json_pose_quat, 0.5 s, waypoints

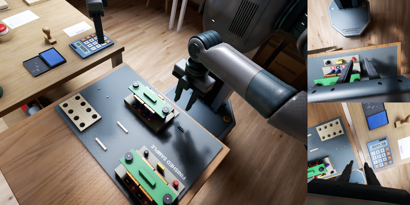R 524 -318 196, 0 0 -100, -42 -91 0, 42. L 442 80 102, 1 -1 -100, -4 100 -1, 45. Camera 825 264 662, -44 -37 -82, -73 68 8
{"right": {"position": [0.524, -0.318, 0.196], "rotation": [0.002, -0.976, 0.217, 0.002], "gripper": 0.042}, "left": {"position": [0.442, 0.080, 0.102], "rotation": [0.004, -0.019, 1.000, -0.005], "gripper": 0.045}}

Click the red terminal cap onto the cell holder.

{"left": {"position": [0.428, 0.121, 0.169], "rotation": [0.000, -0.018, 1.000, -0.001]}}
